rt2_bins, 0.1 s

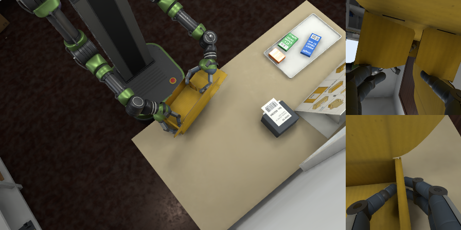R 627 -107 855, 78 7 -63, 18 -98 11, 7, tips 0 -18 144, 12 6 147, -12 5 146. L 529 90 901, 28 -95 -14, 95 30 -12, 62, tips 0 39 145, 12 -43 146, -12 -38 147. Base. Camera 1072 -209 2334, -33 8 -94, 61 78 -14

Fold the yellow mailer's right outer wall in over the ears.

0 128 128 128 128 128 128 255 128 128 128 128 128 128 128 128 128 128 128 128 128 128 128 181 128 123 127 128 132 128 128 132 127 128 128 128
